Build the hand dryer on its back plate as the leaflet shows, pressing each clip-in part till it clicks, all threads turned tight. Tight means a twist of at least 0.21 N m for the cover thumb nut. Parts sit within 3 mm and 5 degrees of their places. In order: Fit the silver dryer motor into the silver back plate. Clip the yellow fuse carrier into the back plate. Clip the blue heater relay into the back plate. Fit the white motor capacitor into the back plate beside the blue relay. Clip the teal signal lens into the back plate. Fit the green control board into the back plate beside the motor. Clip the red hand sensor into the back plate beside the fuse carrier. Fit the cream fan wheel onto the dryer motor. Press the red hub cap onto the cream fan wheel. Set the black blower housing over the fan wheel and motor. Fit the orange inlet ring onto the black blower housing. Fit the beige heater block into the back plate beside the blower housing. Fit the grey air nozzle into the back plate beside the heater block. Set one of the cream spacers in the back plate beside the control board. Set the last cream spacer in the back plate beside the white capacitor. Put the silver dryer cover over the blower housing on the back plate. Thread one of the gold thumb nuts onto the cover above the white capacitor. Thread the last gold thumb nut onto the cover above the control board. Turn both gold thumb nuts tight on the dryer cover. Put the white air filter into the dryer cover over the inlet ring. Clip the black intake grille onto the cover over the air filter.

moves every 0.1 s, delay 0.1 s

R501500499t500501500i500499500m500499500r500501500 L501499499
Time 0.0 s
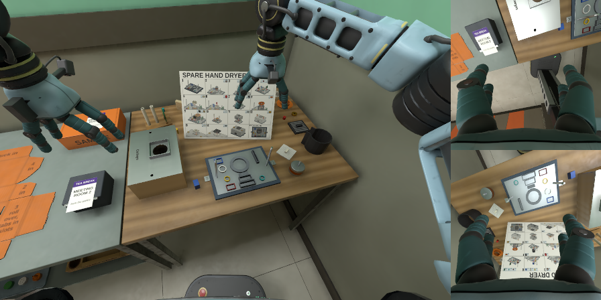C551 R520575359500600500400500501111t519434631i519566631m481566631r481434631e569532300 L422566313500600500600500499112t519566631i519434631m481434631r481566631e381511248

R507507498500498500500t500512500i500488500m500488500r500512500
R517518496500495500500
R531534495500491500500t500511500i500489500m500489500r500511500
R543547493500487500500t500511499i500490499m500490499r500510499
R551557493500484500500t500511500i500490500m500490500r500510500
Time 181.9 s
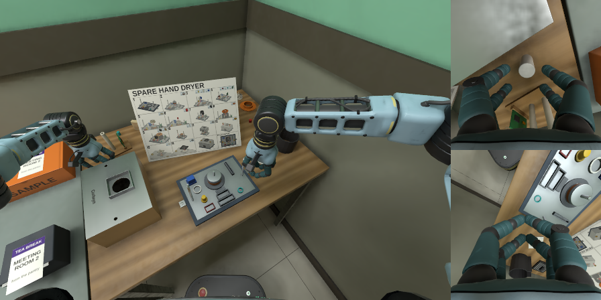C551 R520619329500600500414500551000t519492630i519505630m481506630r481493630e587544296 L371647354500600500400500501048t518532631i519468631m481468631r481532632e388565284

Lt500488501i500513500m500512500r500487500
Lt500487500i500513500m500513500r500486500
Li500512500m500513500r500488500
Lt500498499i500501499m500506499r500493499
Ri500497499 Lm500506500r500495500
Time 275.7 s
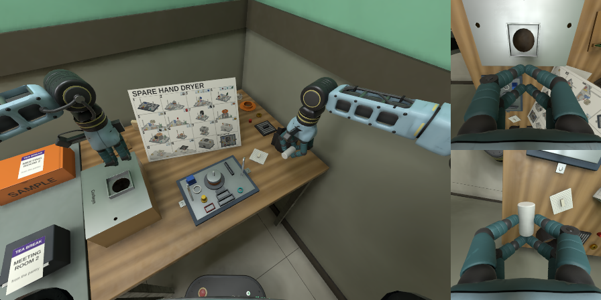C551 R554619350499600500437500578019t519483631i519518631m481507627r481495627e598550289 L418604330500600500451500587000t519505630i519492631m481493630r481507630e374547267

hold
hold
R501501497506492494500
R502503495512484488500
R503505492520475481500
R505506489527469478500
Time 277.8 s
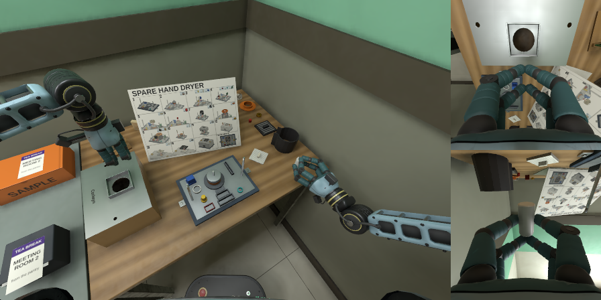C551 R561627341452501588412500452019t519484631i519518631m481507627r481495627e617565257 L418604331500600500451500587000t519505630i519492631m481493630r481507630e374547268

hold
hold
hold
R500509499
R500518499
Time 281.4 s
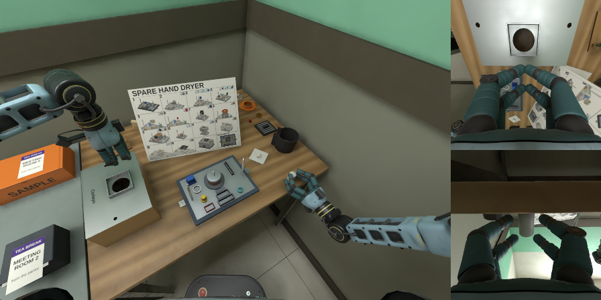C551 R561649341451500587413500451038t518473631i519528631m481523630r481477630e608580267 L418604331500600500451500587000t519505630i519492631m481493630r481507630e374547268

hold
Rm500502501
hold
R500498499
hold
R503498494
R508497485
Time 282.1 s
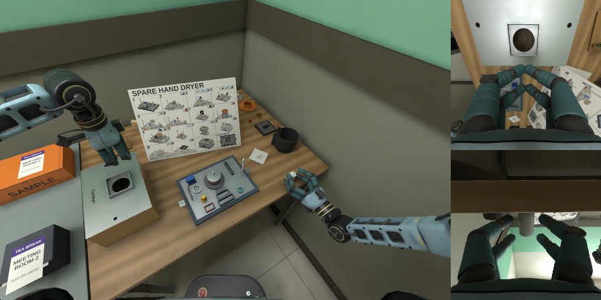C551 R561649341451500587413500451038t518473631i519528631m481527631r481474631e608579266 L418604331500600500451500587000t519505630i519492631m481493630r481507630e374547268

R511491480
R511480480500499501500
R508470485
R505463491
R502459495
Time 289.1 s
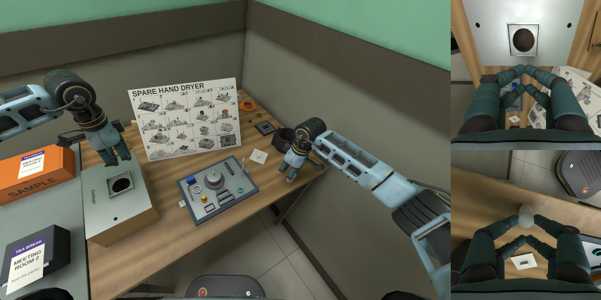C551 R557647345500600500429500430019t518483630i519518631m481506627r481494627e595586278 L418604330500600500451500587000t519505630i519492631m481493630r481507630e374547267

R467465495500503500500
R454460493500504500500
R443458492500505500500
R438457491500505500500
R436457491500505500500
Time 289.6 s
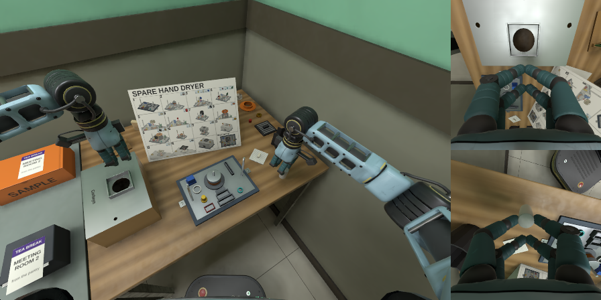C551 R542633344500600501426500433019t518483630i519518631m481506627r481494627e588585284 L418604330500600500451500587000t519505630i519492631m481493630r481507630e374547267

R435459490500505500500e465486529
R432466490500506500500e463478531
R430476489500506500500e460474531
R428491489499506500500e455480525
R427504489499506501500e448490519
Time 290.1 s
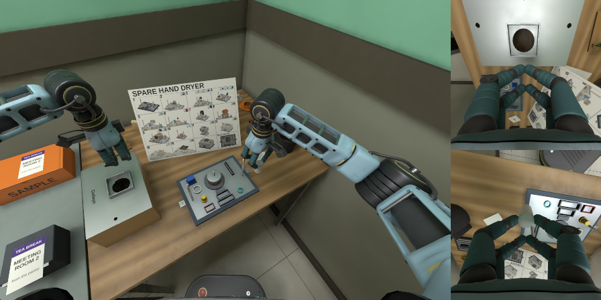C551 R515620340501600501421501439019t518483630i519518631m481506627r481494627e573578296 L418604330500600500451500587000t519505630i519492631m481493630r481507630e374547267

R427514490500506501500
R427519489500506501500
R427522489501506501500
R428525489501506501500
R434529490501505501500
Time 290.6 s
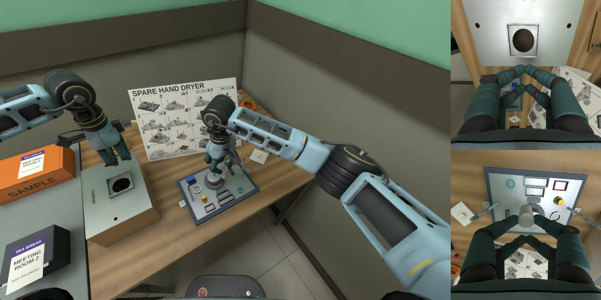C551 R486625336501600500416501446019t518483630i519518631m481506627r481494627e549577299 L418604330500600500451500587000t519505630i519492631m481493630r481507630e375547267

R443533491501505501500
R459533493
R474529495
R487520497
hold
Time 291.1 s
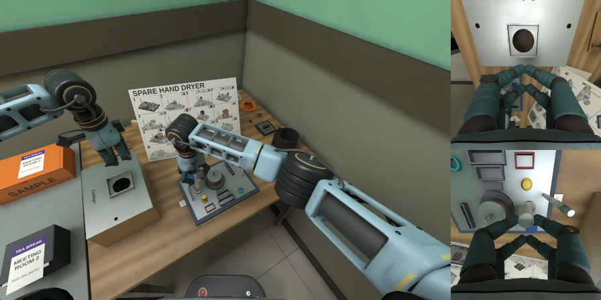C551 R467638334501600500413501450019t518483630i519518631m481506627r481494627e532578295 L418604330500600500451500587000t519505630i519492631m481493630r481507630e375547268

hold
R501501499
hold
hold
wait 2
R502500499
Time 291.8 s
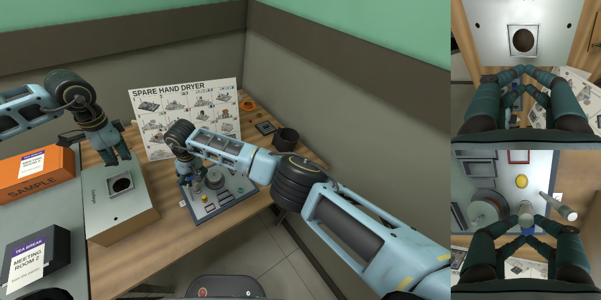C551 R466640334500600500413501450019t518483630i519518631m481506627r481494627e532578294 L418604330500600500451500587000t519505630i519492631m481493630r481507630e375547267

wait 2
R503503498499501501500
R504506499498501502500
R504507499
R503505500
R502503499
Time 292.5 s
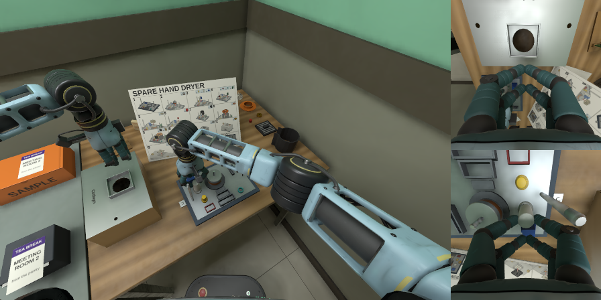C551 R467642334499600499413498451019t518483630i519518631m481506627r481494627e532579294 L418604330500600500451500587000t519505630i519492631m481493630r481507630e375547267

R501503499
hold
R501502499
R501502499
hold
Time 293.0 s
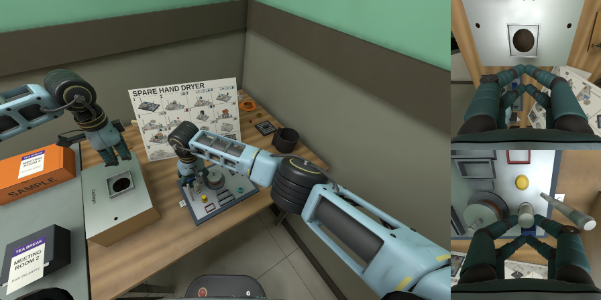C551 R466642334499600498413498451019t518483630i519518631m481506627r481494627e532580294 L418604330500600500451500587000t519505630i519492631m481493630r481507630e375547268

hold
hold
Rt500522490i500466481m500479487r500520487
Rt500534479i500452461m500465470r500535469
Rt500539473i500448450m500461460r500539459
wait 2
R502505499i500448449
R502509499
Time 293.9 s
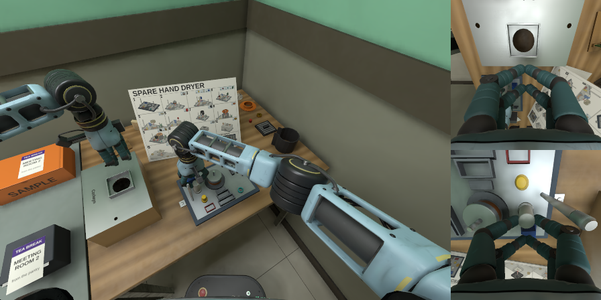C551 R466643334499600498413498451017t518484629i519518631m481505626r481496626e532580294 L418604330500600500451500587000t519505630i519492631m481493630r481507630e375547268

R502512499
R502514499
R502513500
R501512500
hold
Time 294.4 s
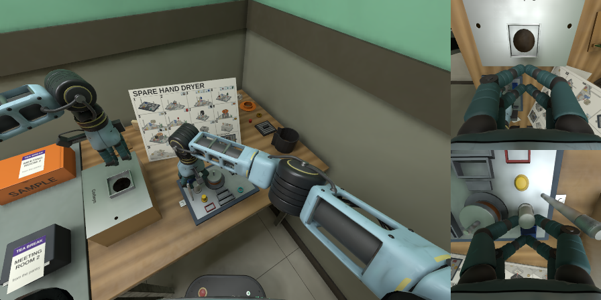C550 R466644335499600498413498451016t518485629i519518630m481505626r481496626e530580294 L418604331500600500451500587000t519505630i519492631m481493630r481507630e375547268

R502510499
R502506499
R502502499
R502500499
R502498499
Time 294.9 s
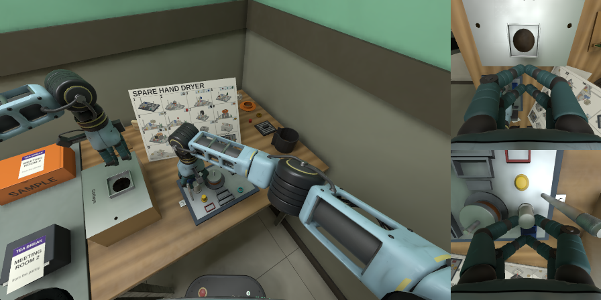C550 R466644334499600498413498451016t518485629i519518630m481505626r481496626e531580294 L418604331500600500451500587000t519505630i519492631m481493630r481507630e375547268

hold
hold
hold
R501498499
hold
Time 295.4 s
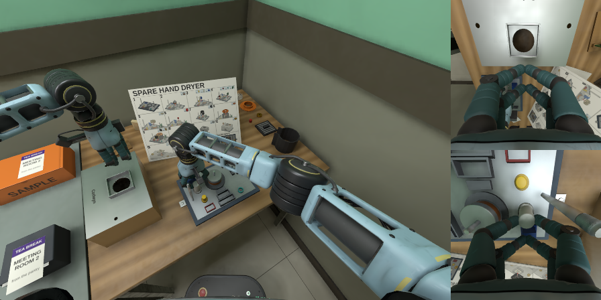C551 R466644334498600498413498451016t518485629i519518630m481505626r481496626e532580294 L418604330500600500451500587000t519505630i519492631m481493630r481507630e375547267

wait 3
Rt500521489i500466481m500476483r500524483 L501486499t500500499i500502499m500501500r500499500
R502497499t500501500i500501500m500501500r500501500 L501471499t500510501i500493500m500492501r500508501
Rt500498500i500502500m500502500r500498500 L501451499t500520501i500483501m500482501r500518501
Rt500496500i500504500m500504500r500496500 L501439498t500521501i500481501m500480501r500520501
Rt500491501i500507500m500513502r500486502 L501433499t500514500r500515500
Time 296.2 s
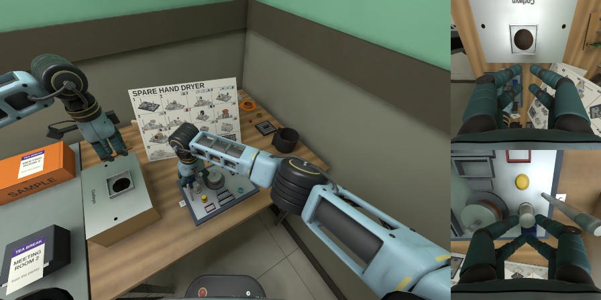C551 R467643334499600499413498451023t518482629i519522631m481508627r481493627e532580294 L418592330500600500451500587026t519522631i519479631m481480631r481520631e375545267

R501496498t500489501i500508500m500515503r500484503 L501435498i500493500
R503485498t501494501i500505500m500515503r500485503 L502445499t500501500
R507471498501500499500i500501500m500510502r500490502 L502458499m500499500r500501500
R517457498r500494502 L502474499
R528449497t500500501m500504501r500496501 Li500501500m500501500r500499500
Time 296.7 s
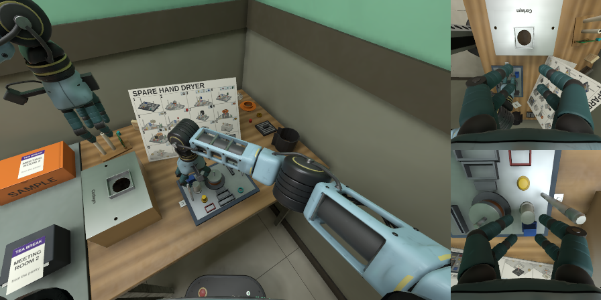C551 R468636334499600499413499451037t519474630i519528631m481525630r481476631e535578296 L418572330500600500451500587038t519527631i519473631m481472631r481528631e377539270

R544455496500500499500 L501495498
R558466496
R570479495e564506502
R576486494e568508495
R580490494
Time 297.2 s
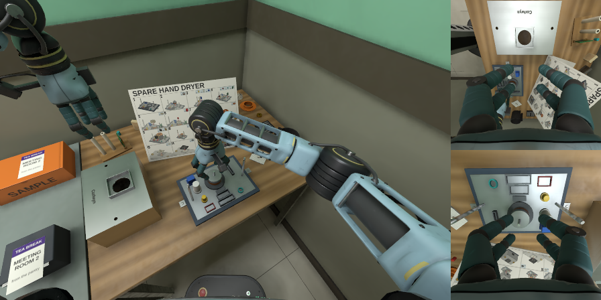C551 R489623333499600500413500451037t519473631i519527631m481527631r481473631e558578298 L418570330500600500451500587038t519527631i519473631m481473631r481527631e377539270

R581492494
R581493494
R581493494
R578493494 L501499499
R573493494500500499500
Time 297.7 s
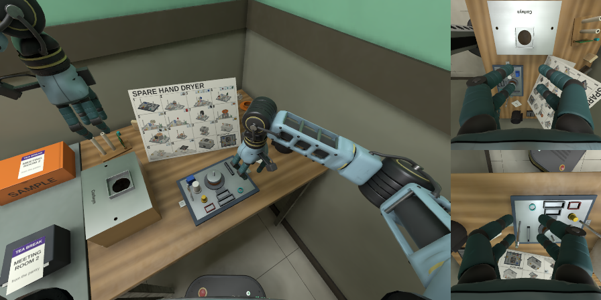C551 R521620331500600500413500451037t519473631i519527631m481527631r481473631e585579290 L418571330500600500451500587037t519527631i519473631m481473631r481527631e377539270

R560494495
R546496496
R528498497
R514498498
hold
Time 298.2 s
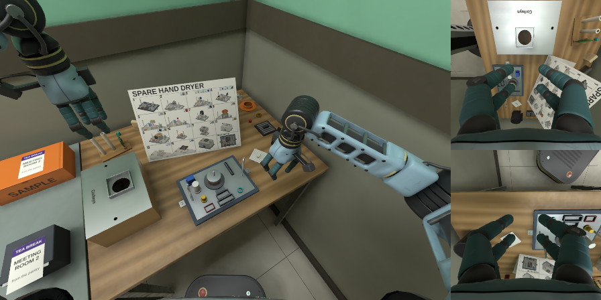C551 R538619330500600500413500451037t519473631i519527631m481527631r481473631e597576283 L418570330500600500451500587037t519527631i519473631m481473631r481527631e377539270

hold
hold
hold
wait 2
B506501495
B515501487
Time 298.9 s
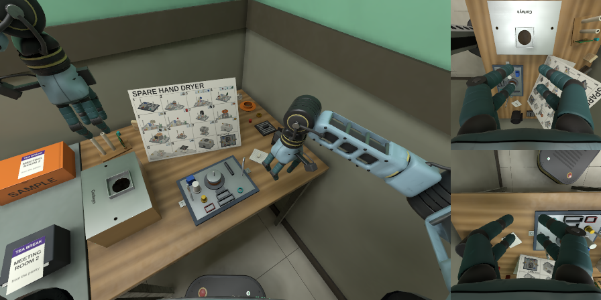C550 R538618330500600500413500451037t519473631i519527631m481527631r481473631e597576283 L418570330500600500451500587037t519527631i519473631m481473631r481527631e377539271

B527502478
B537502470
B545503464
B550503459
B552503457
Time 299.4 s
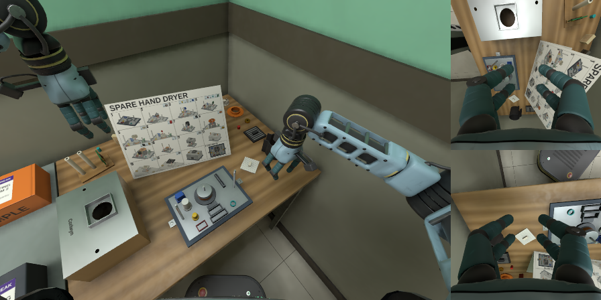C551 R538619330500600500413500451037t519473631i519527631m481527631r481473631e597576283 L418571331500600500451500587037t519527631i519473631m481473631r481527631e377539271

B552503457
B549503460
B543502465
B535502471
R501499497 B525502479
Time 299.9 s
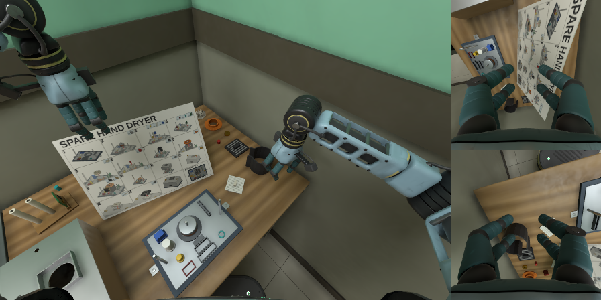C551 R538619329500600500413500451037t519473631i519527631m481527631r481473631e598576281 L418571330500600499451500587037t519527631i519473631m481473631r481527631e377539269

B514501488
hold
hold
hold
hold
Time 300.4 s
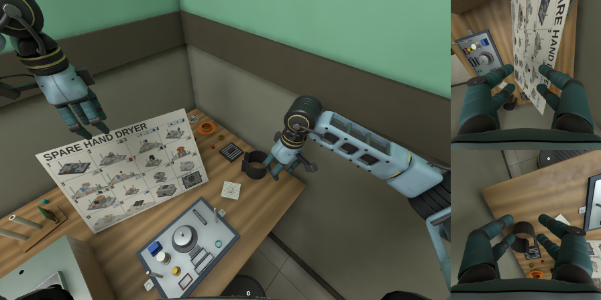C550 R538618329500600500413500451037t519473631i519527631m481527631r481473631e598576283 L418570330500600500451500587037t519527631i519473631m481473631r481527631e377539271

hold
hold
hold
hold
hold
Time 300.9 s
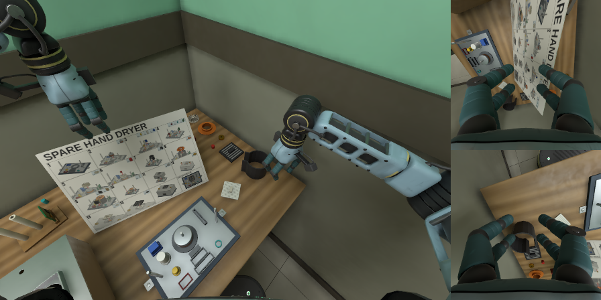C551 R538619329500600500413500451037t519473631i519527631m481527631r481473631e597576283 L418571330500600500451500587037t519527631i519473631m481473631r481527631e377539270

R500505499e499505501 L501504499e501505502
R500513500e499513501 L501513500e501513502
R500523500e499522500 L501523500e501522501
R501530499e499528500 L500531499e500527500
R501533499e499531499 L500533498e500530500
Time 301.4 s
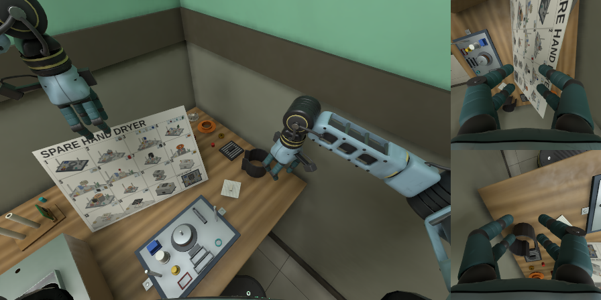C551 R538619330500600500413500451037t519473631i519527631m481527631r481473631e597576283 L418572330500600500451500587037t519527631i519473631m481473631r481527631e377539270

R501531498e500529500 L500530498e500529500
R501528499e499529501 L500527498e501529502
R501522499e499527502 L501522499e502527503
R500514499 L501514499e502519503
hold
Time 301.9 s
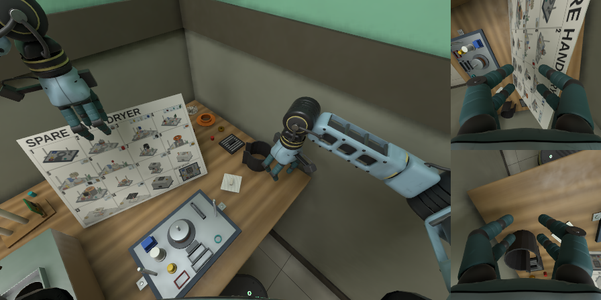C551 R538619330500600500413500451037t519473631i519527631m481527631r481473631e597576283 L418571330500600500451500587037t519527631i519473631m481473631r481527631e377539270

hold
hold
hold
hold
L485499498
R501500499 L469498496
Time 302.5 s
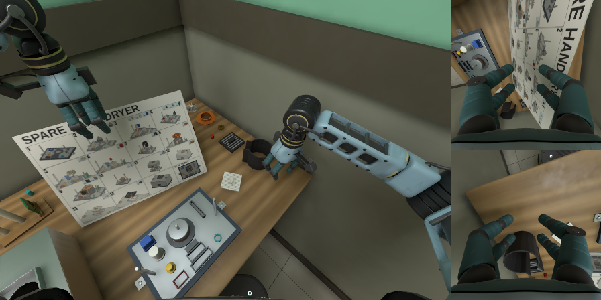C551 R538619330500600500413500451037t519473631i519527631m481527631r481473631e597576283 L417571330500600500451500587037t519527631i519473631m481473631r481527631e377539270

L447496494
L433495492
L424496491
L421497490
L420499490
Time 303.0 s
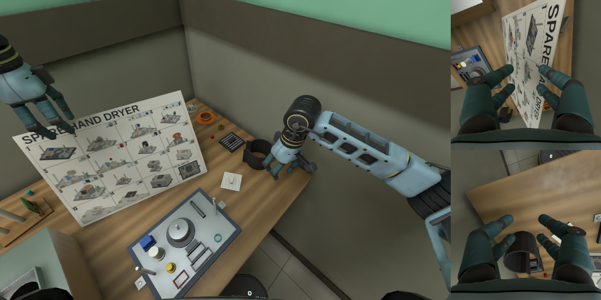C551 R538619330500600500413500451037t519473631i519527631m481527631r481473631e598576283 L393569328501600500451500587037t519527631i519473631m481473631r481527631e372543260

L420500490
L422502490
L426506491
L437519492
L448534493
